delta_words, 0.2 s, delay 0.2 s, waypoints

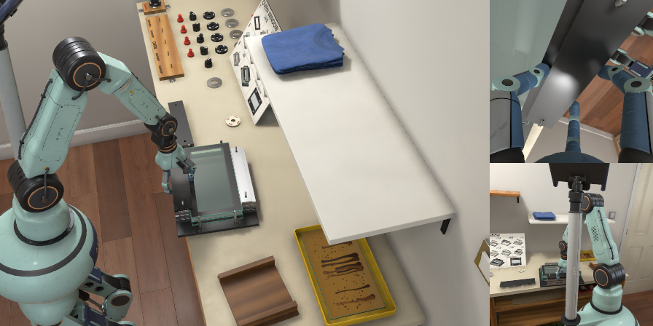R -258 1410 1249, 8 100 1, -99 8 -15, 74, tips 0 -42 149, 37 27 149, -37 28 148. Base. Camera 1491, -2 73 68, 100 3 0

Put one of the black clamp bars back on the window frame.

R right 0 tipaway 0 open 24t500488498i511502498m488502499 B500500500
